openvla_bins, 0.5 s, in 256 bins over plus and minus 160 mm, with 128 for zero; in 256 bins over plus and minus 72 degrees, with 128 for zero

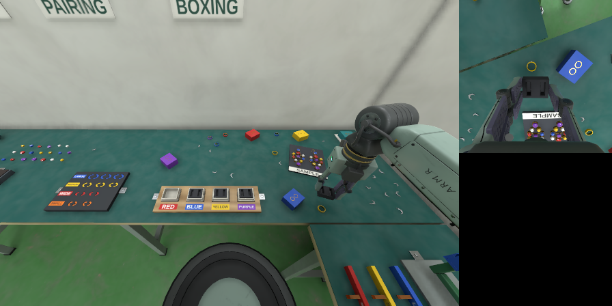R 312 111 481, 1 71 71, -94 -23 24, 46. Base. Head 0 45. Camera 506, 0 -71 -71

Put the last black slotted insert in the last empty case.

23 122 127 128 122 122 93 128 128 128 128 128
